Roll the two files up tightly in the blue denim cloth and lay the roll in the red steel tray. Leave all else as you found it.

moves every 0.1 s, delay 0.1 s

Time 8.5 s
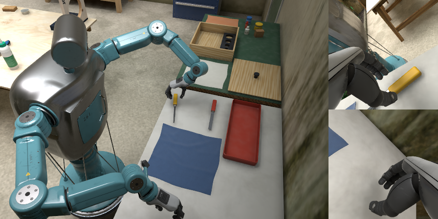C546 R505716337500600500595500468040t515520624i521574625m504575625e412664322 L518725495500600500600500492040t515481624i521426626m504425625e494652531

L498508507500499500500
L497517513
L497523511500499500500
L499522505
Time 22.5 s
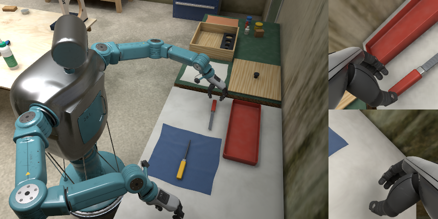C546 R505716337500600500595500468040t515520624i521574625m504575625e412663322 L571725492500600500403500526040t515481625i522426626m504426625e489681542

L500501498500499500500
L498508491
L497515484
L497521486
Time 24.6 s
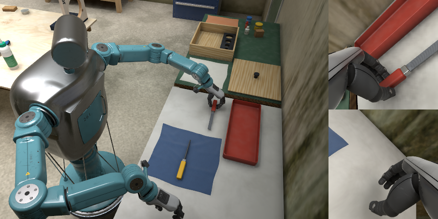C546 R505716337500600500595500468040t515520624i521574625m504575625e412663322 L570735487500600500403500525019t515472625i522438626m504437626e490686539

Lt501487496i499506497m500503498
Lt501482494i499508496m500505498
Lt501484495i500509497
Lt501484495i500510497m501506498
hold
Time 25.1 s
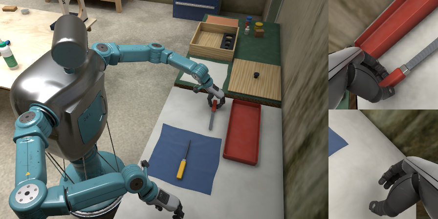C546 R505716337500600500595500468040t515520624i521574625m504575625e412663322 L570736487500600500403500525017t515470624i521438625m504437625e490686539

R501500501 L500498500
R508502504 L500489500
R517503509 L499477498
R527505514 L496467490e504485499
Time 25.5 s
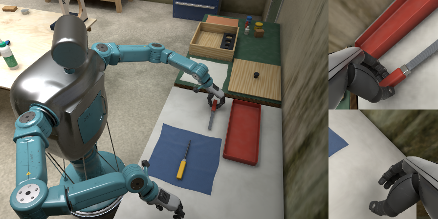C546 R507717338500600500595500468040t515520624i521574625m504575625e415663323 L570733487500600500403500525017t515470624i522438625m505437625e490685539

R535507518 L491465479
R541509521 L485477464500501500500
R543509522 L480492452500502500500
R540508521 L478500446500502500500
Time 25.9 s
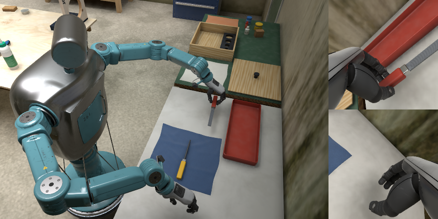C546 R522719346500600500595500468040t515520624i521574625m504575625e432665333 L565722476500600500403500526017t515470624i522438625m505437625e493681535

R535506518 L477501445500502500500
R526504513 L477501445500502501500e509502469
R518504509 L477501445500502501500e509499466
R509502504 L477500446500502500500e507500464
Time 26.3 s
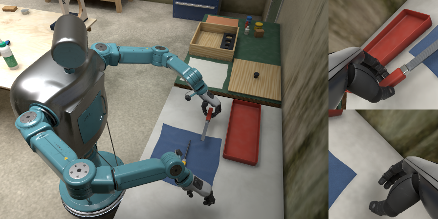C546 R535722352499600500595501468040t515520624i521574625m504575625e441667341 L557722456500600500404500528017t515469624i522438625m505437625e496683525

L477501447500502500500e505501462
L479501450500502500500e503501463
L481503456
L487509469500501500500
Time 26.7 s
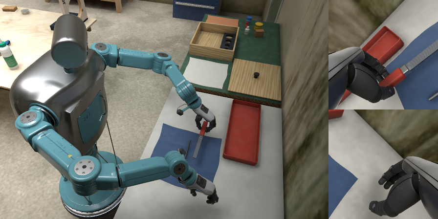C546 R537722353500600500595500468040t515520624i521574625m504575625e443667344 L547722433500600500405499531017t515469624i522438625m505437625e498683509

L492515481
L496519491
L498520497
L499520499
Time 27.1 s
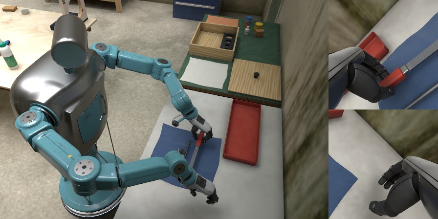C546 R537722353500600500595500468040t515520624i521574625m504575625e443667343 L543728424499600500405499532017t515469624i522438625m505437625e497686501

L500517500
L500510500
L500504500
L500500500
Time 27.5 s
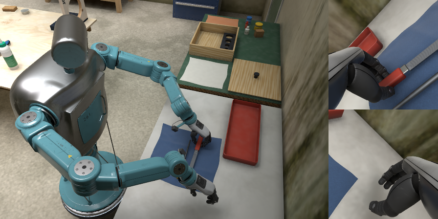C546 R537722353500600500595500468040t515520624i521574625m504575625e443667343 L543735424499600500405499532017t515469624i522438625m505437625e497689501

hold
R501500502 Lt501489497i499508498m500505498
R504502511 Lt500496499i500503499m500502499
R508505522 L500499500t500501500i500499500m500499500
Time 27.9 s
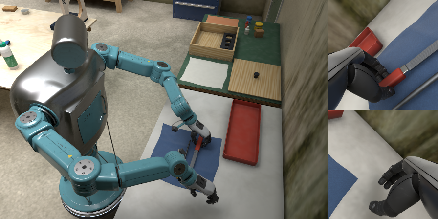C546 R537722354500600500595500468040t515520624i521574625m504575625e444667344 L543735424500600500405499532017t515470624i521438626m505437625e496689501

R511507533 L500498500t500501500m500498500
R513508538 L500496500t500501500i500498500m500498500
R511507533 L500487500t500502500i500498500m500498500
R508505524500500499500 L502479501t500505500i500494500m500495500
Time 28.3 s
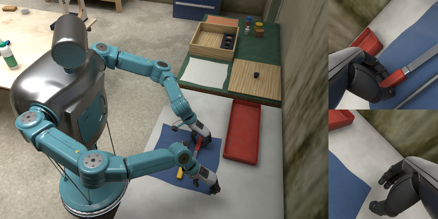C546 R542725367500600500595500468040t515520624i521574625m504575625e450669354 L543734424500600500405499532022t515472625i522436626m505435625e497688501

R504502512 L512474503t500509500i500490500m500491500e504483501
L524476507
L535488510500500499500t500504500
L538502511
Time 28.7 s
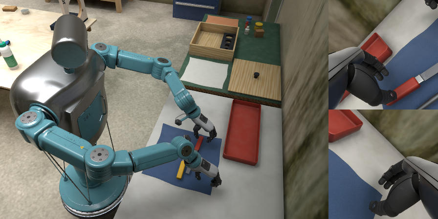C546 R544726372501600500595499468040t515520624i521574625m504575625e451669355 L548724425500600500405500532037t515479625i522427626m505427625e498683501

L532508509i499500500
L523506507
L512503503
hold
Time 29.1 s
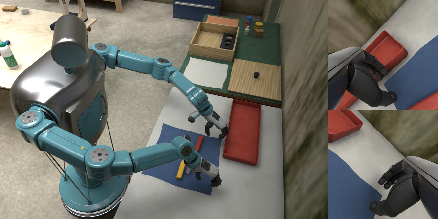C546 R544726372501600500595499468040t515520624i521574625m504575625e451669355 L561726429500600500405500532040t515481625i521426626m505425626e498682498

hold
hold
R500506500 L499502500500497500500t500497500i500502500m500501500
R501512500 L498504500499493500500t501492499i500505499m500503499
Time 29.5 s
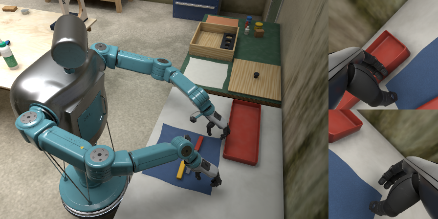C546 R544726372501600500595499468040t515520624i521574625m504575625e451669355 L562726429500600500405500531040t515481625i521426626m505425626e498682498

R501514500 L497505500499492499500t500497500i500502500m500501500
R501513500500499500500 L497506500500491500500m500502500
R500512500 L498509500501492500500t500502500
R500510500 L498512499500493500500
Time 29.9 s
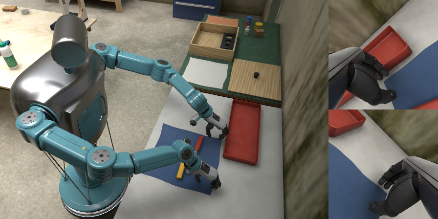C546 R544732372501600500595499468040t515520624i521574625m504575625e452673356 L561729429501600500402501518034t515477625i521428626m505428625e497684496

R500509500 L499515500500496500500t500501500
R500507500 L500516501
R500506500 L500514500
R500505500 L499510500
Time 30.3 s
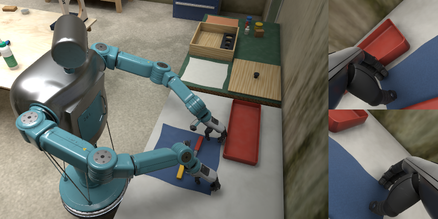C546 R544736372501600500595499468040t515520624i521574625m504575625e452674357 L561735429501600500401501515034t515478624i521428626m505428625e496687495

hold
L500504500
hold
Li501501500
Rt500502500i500497500m500498500 Lt500497500i500504500m500503500
R499503501t500504500i500495500m500496500 L499504500t500495500i500506500m500505500
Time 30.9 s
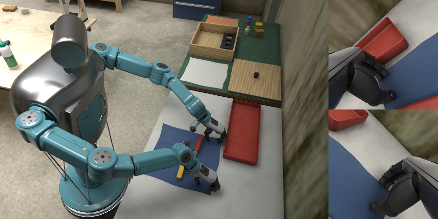C546 R544736372501600500595499468039t515520624i521574625m504575625e452674357 L561735429501600500401501515034t515478624i521429626m505429625e496687495

R498504501m500496500 L498504501i500506500
R497504501t500504500i500495500m500496500 L497504502t501495500i500506500m500505500
R497504501i500495500m500496500 L497505502t501495500i500506500m500505500
R497504500t501503500i500495500m500496500 L497505502t500495500i500506500m500505500
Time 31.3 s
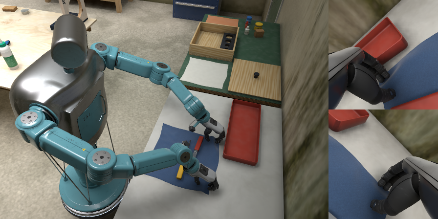C546 R543736372501600500595499468029t514524624i521568625m504569625e451674356 L560735429501600499401501515022t515473625i521436626m505436625e496688496

R497504500t501503500i500495500m500496500 L497505502t500495500i500507500m500505500
R497504501i500495500m500496500 L498505502t500495500i500507500m499505500
R497504501t500502501i500495500m500496501 L497505502t500495500i500507499m499505500
R497504501t500502501i500495500m500496501 L497505502t500494500i500508499m500505500e501499504
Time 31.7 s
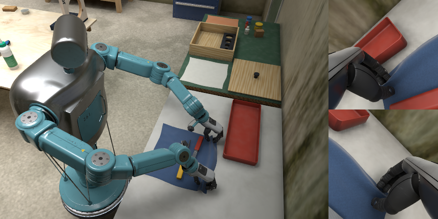C546 R542736373501600500595499468021t515528624i521563626m504565625e451674355 L559735429501600499401501515012t515469625i521443626m504441625e497688497

R496504501t500503501i500494500m500495500 L497505502t500494500i500507499m500505500
R496504501t500504500i500494500m500495500 L497505502t499494500i500506500m500505500
R497504501t500504500i500494500m500495500 L498505502t499494500i500505499m500505500
R498504500t500504500i500494500m500495500 L499505502t499494500m500505500
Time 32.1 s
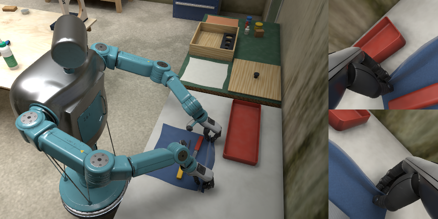C546 R541736373501600500595499469009t515533624i521557626m504559625e450674354 L557735430501600499401501515000t516462625i521448626m504447625e497687498

Rt501504500i500493499m500495500 Lt499498499i500503499m500506500
Rt500504500i500493499m500495500 Lt500489496i499509497m500503498
R499503500t500505500i500494499m500495500 L500505502t501482493i498514494m501505496
R499499500t500505500m500495500 L499500502t502475491i497517493m501506496
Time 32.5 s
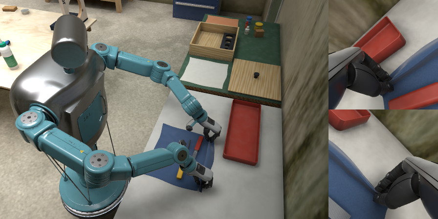C546 R540736373501600500595499468000t515536625i521551626m504553625e450674353 L557735430501600499401501515000t516462625i522449626m504451625e497687499

R498494500t500506500m500495500 L498495502
R495488501t501507498i499495498m500498499 L496489502
R493485502499500499500t502516495i498490496m500495497 L493485502500500499500
R495490501t503523491i498485494m500493496 L495489502t500476490
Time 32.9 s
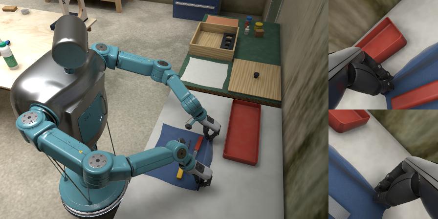C546 R538731374502600499595498469000t514537625i521549625m504549625e449671351 L555732431501600500401501515000t518461625i525450626m504452625e497686501

Rt503525490i498485493
R500500500
Ri499484493
hold
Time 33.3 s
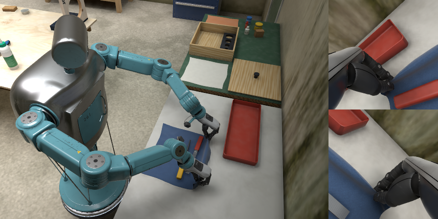C546 R538731374502600499595498468000t515538625i523549625m503548625e448670351 L555731431502600500401502515000t518461625i526450626m504452625e498686501

hold
Rt503523491
R496498501500500498500 L498499501499503498500
R489494503499500495500 L494495503499509495500
R483492505498500493500 L488493505499512493500
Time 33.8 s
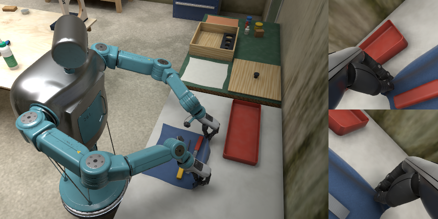C546 R537730374503600499595497469000t514538625i521549625m503548625e448670350 L555730431503600499401503517000t518461625i526450626m504452625e498686502

R480494507497500493500 L483493507498511493500
R479497507498500494500 L481496508498507494500
R478499507498500495500 L480499508498503495500
R478501506498500496500 L479501507499501495500e497503518
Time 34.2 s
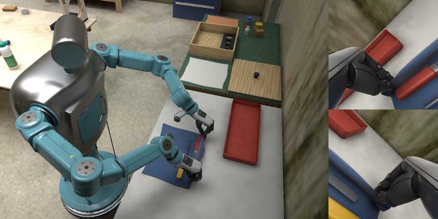C546 R529727377514599496594486469000t514538625i521549625m503548625e441669342 L548728434513599495406514531000t518461625i526450626m504452625e496689515

R478502506499500496500e491499491 L478502508499500495500e496503516
R479503506499500495500 L480502507498500495500e496504514
R481503506498500495500 L482503507498500496500
R486503504499500497500 L487503505499500497500
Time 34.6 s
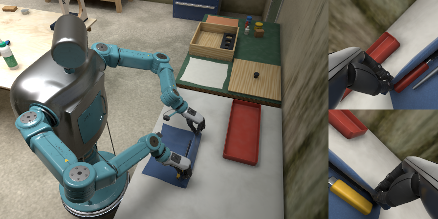C546 R520728380521597493593478469000t514538625i521549625m503548625e438670338 L539728437521597492408522531000t518461625i526450626m504452625e495690522

R494501502 L493502502
hold
hold
hold
R499501500t503520493i499488495m501497498 L499500501t500480492i494512495m500502498
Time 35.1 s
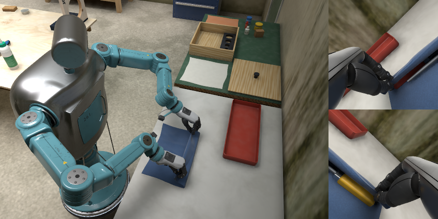C546 R518728381523597493592476469000t514538625i521549625m503548625e437670337 L536729437523597492408524531000t518461625i526450626m504452625e494691522

R497501501t502505497i501503500m501508500 L498501502t498496497i496501499m500491501
R496501501t501488499i501518501m501517500 L497501502t498514499i497483500m500483501
R496501501t501481500i500522501m501520500 L496501502t500519499i499477500m500480500
R495501501t500480500i500522499m500517500 L495501502t500520500i499476499m500483500
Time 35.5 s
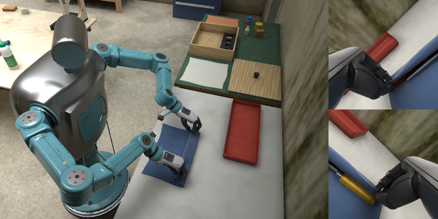C546 R516729381523597493592476469010t515534624i521559626m504560625e437670337 L536729438523597492408524531010t515467624i522443627m504440625e494691523

R494501502t500489500i500511499m500511500 L494501502t500511500i500487499m500489500
R493501503499500500500t500496500 L493501502t500503500i500496499
R493501503 L492501502
R492502503500500501500 L491501502500500501500i500501500
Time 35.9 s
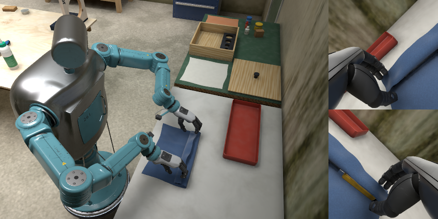C546 R513729382523597492592476470041t515519624i521575625m504574625e436670336 L532729439523597492408524531040t515481624i521425625m504426625e494692524

R490502503501500502500t500501500 L490501503501500502500
R486502505501500503500 L487502505501500503500
R482501506502500504500 L482502506502500504500
R478500507502500506500 L478501507502500506500
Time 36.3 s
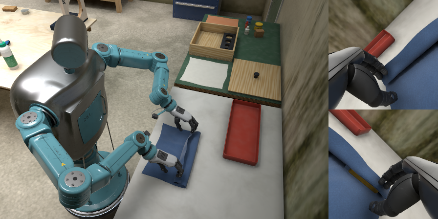C546 R509730384520598493593479469040t515519624i521575625m504574625e435671336 L528730441520598493407521531040t515481624i521426625m504425625e493692525

R476499508502500508500 L476498507503500508500e501494503
R472496510503500509500 L472496509503500509500
R470494510503500510500 L470494510503500510500
R472495509503500509500 L472495509503500509500
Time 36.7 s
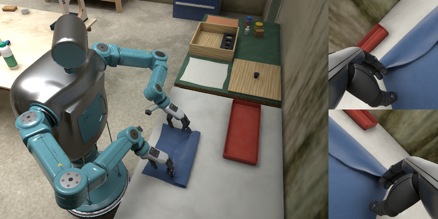C546 R497729388509600497594491468040t515519624i521575625m504574625e433669334 L516729444509600497406509532040t515481624i521426625m504425625e493691527

R478496507502500507500 L479496507503500506500
R488498504 L488498504
L496499501500500502500
L500500500500500501500
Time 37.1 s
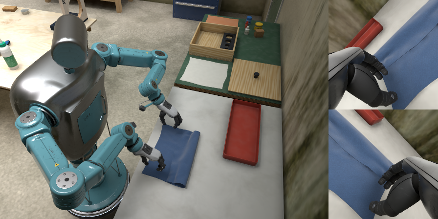C546 R489727390501600499595499468040t515519624i521575625m504574625e432667333 L508728447501600500405502532040t515481624i521426625m504425625e493690528

hold
R500501500 L500502500
R500509501 L501509500
R500517501500501500500 L501516500
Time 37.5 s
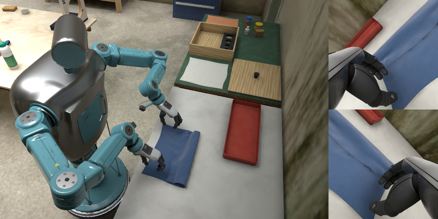C546 R489728390501600500595499468040t515519624i521575625m504574625e432667333 L508728447501600500405501532040t515481624i521426625m504425625e493690528

R501518501 L502518501500501500500
R501515501 L501515501
R500511500 L501511500
R500508500 L500508500
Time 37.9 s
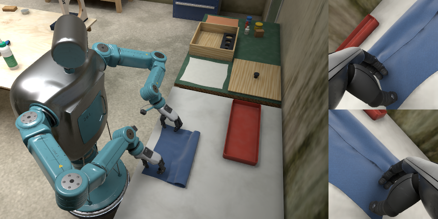C546 R490735391501600499595499468040t515519624i521575625m504574625e433671334 L509735447501600500405501533040t515481624i521426625m504425625e492694529

L500505500
R500504500
hold
hold
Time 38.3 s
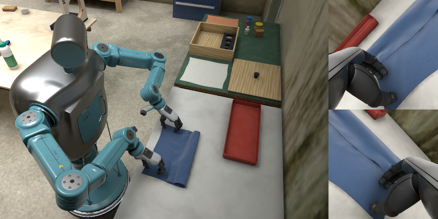C546 R489736391501600500595499468040t515520624i521575625m504574625e433672334 L509736447501600500405501533040t515481624i521426625m504425625e491694529

R501504499t500504500i500495500m500495500 L501504500t501496500i500504500m500505500
R503503498 L502504499
R504503498i500495500m500495500 L504504499i500504500m500505500
R504503498t501505500i500495500m500495500 L504504499t500495500i500504500m500505500
R504503498i500495500m500495500 L504504499i500504500m500505500
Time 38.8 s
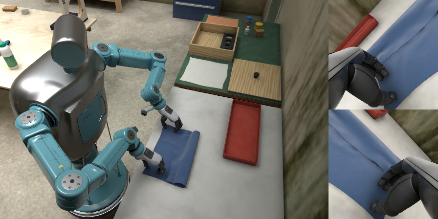C546 R490736390501600500595499468032t515521624i521568625m504568625e434672334 L510735447500600500405500533033t515480624i521431625m504431625e492694528

R504503498t501505500i500495500m500495500 L504504499i500504500m500505500
R504504498t500505500i500495500m500495500 L504504499t501495500i500504500m500505500e501498500
R504504498t500506500i500495500m500495500 L504504499t501494500i500504500m500505500
R504504498t500501500i500495500m500495500 L504504500i500504500m500505500
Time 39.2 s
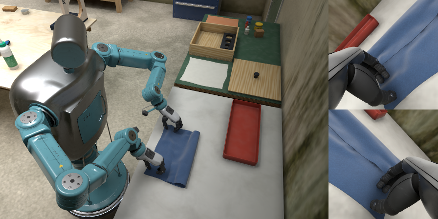C546 R491736390501600500595499468024t515523625i521563625m504563625e434672335 L511735446500600500405501533027t515477625i521435625m504436625e492694528

R504504498i500495500m500495500 L504504499t500494500i500504500m500505500
R504504498i500495500m500495500 L504504499t500494500i500504500m500505500
R504504498i500495500m500495500 L504504499t500493500i500505500m500505500
R503504498i500494500m500495500 Lt501493500i500505500m500505500
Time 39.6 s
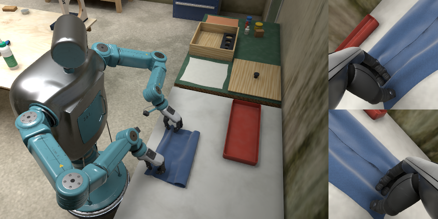C546 R493736390501600500595499468019t514521625i521556626m504556625e434672335 L512735446500600500406501533015t515473625i521441625m504443625e492693528

Ri500494500m500495500 Lt501492500i500505500m500505500
Ri500494499m500495500 Lt500492499i500505500m500506500
R501503499i500494499m500495500 Lt500492499i500505500m500506499
R502499499t501508499m500499499 L502500500t500492499i500505499m500506499
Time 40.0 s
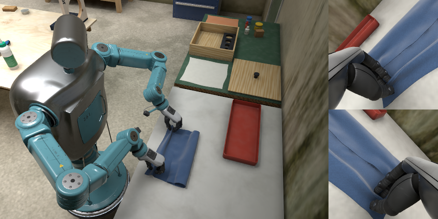C546 R493736389501600500595499468013t515521625i521549625m504550626e434672335 L513735446501600499406501533002t515465625i521447626m504450626e492693528

R503494498t501516497i499493497m500497498 L503495500i500506499
R505488498t502522495i498489495m500495497 L505489499t500494500
R505485498500500499500t502520494i498490495m500494497 L506485499t500494499i499503499
R504490499t502519494m501495498 L504490499500500499500t501485495i499508496m501506497
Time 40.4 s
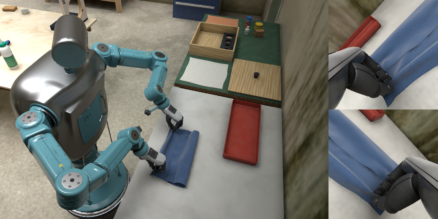C546 R495732389501600500595499468000t515530624i520544623m504546624e434670335 L514732445501600500405501533000t515464626i522449626m504451626e493692527

R502496499t502519494i499490495m501495498 L502496499t502478491i498513494m501508496
Re501496501 Lt502475491i498514494m501509496
Rt502519494
Rm500495498 Lt502475491
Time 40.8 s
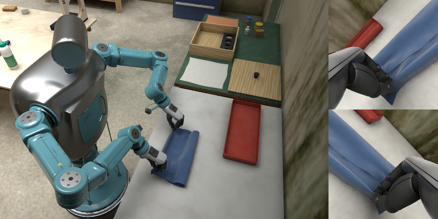C546 R496730388502600500595498467000t515532623i520546624m505545624e434668335 L515730445502600500405502533000t515464625i524453625m505452626e493691527

Rt502518494 Lt502475490i495510495
R501500500 L501500500m499508495
R510500497501500502500 L510500497500500502500
R520500493501500504500 L521500494501500504500i498512494
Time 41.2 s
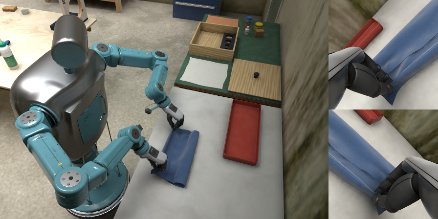C546 R496730389501600500595499468000t515533623i519546624m505545624e434668335 L515730445501600500406501533000t514463625i521452625m504453626e493691527

R528498490502500506500 L528499491502500506500
R531496489502500506500 L531497490502500506500
R531495489502500505500 L531495490502500506500e507489482
R530495489502500505500 L531495490502500505500e506488481
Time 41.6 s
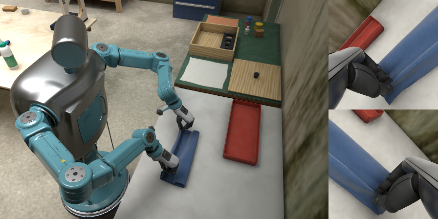C546 R507729385493600502594507468000t515533623i519546624m505545624e437667338 L527730441493600502406492533000t514463625i521453625m504453626e495689521

R528497490501500504500 L530496491501500503500
R527498490501500502500 L528498491501500502500
R527500490501500502500 L527500492501500502500
R527500490501500502500 L528499491500500502500
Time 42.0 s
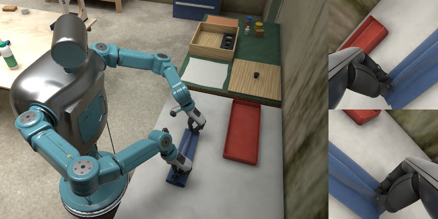C546 R519728380488599505594513468000t515533623i519546624m505545624e442666343 L538728437487599505406487532000t514463625i521453625m504453626e497685513

R525502491500500502500 L526501492501500502500
R523503492501500503500 L524503493501500503500
R519505493501500504500 L520505494501500503500
R515506494501500503500 L516505495501500503500
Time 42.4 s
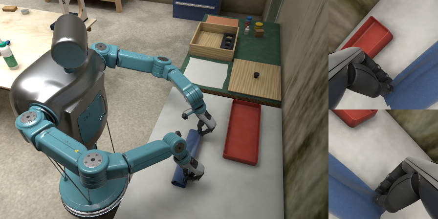C546 R529729377483598506593518468000t515533623i519546624m505545624e448668350 L549729434483598506407482532000t514463625i521453625m504453626e498683504

R508504497500500502500 L509504498501500502500
R503501499
R500500500500500500500 L501500501
hold
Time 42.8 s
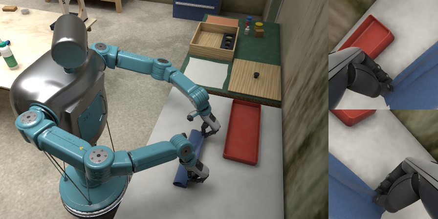C546 R532730376480598507592521468000t515533623i519546624m505545624e451669355 L551730433480598507408479532000t514463625i521453625m504453626e498683498

hold
R502502499500500501500 L502502500501500501500m501507496
R503504498t502509497i501498499m499505500 L503504500501500502500t502486495i499502499m500498499
R505505498501500501500t501490501i502521504m499522503 L505505499t501509500i500480503m500483501
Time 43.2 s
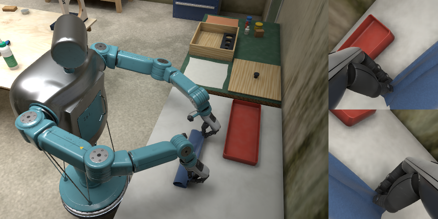C546 R533731376479598507592522468000t515533623i520547624m505546624e451670356 L552731433479597507408478532000t514463625i521452625m504452626e498682497

R505504498t500476501i501534502m499539501 L506504498t501528500i501466502m500466501
R506502498500500499500t500472501i500533500m500532500 L506502498499500499500t501534500i499468500m501464500
R506500499499500498500t500482500i500523498 L505500497499500498500t500523499i499477498m501477498
R506499499499500497500m500509500 L506498497499500497500t500509499i499490498
